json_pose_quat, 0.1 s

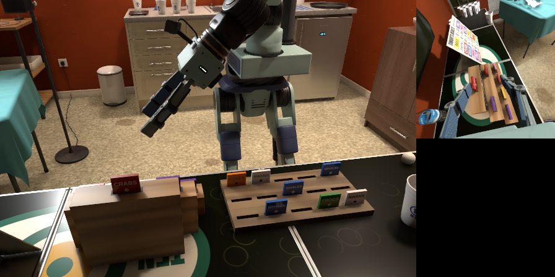R 551 -431 319, -2 -69 -72, -100 3 0, 80. Base. Camera 1135 -416 596, -85 15 -50, 18 98 -2
{"arm": {"position": [0.551, -0.431, 0.319], "rotation": [0.268, 0.648, -0.664, 0.260], "gripper": 0.080}, "base": [0.000, 0.000, 0.000]}

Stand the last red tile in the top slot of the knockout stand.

{"done": true}
